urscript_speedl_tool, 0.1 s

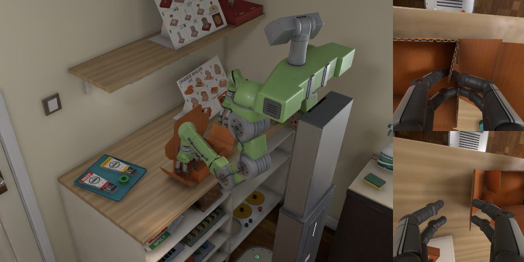R 163 1227 1792, -13 98 -16, -56 -21 -80, 51, tips 18 -35 146, 18 33 147, -18 33 146, -18 -33 146. L -53 1314 1492, -4 100 5, -61 1 -80, 0, tips 18 -8 136, 18 -22 148, -18 -7 140, -18 7 139. Base. Camera 1357, 0 58 81, 100 0 0

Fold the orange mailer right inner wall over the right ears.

speedl(in_tool([0.031, -0.129, 0.116, -0.37, 0.04, 0.13]), a=5) # right
rq_move(169) # right
set_thumb([0.000, 0.015, 0.000]) # right
set_index([0.000, 0.000, 0.000]) # right
set_middle([0.000, 0.000, 0.000]) # right
set_ring([0.000, 0.000, 0.000]) # right
speedl(in_tool([0.000, 0.000, 0.000, 0.00, 0.00, 0.00]), a=5) # left
rq_move(255) # left
set_thumb([0.000, 0.000, 0.000]) # left
set_index([0.000, 0.000, 0.000]) # left
set_middle([0.000, 0.000, 0.000]) # left
set_ring([0.000, 0.000, 0.000]) # left
set_base([0.000, 0.000, 0.00])
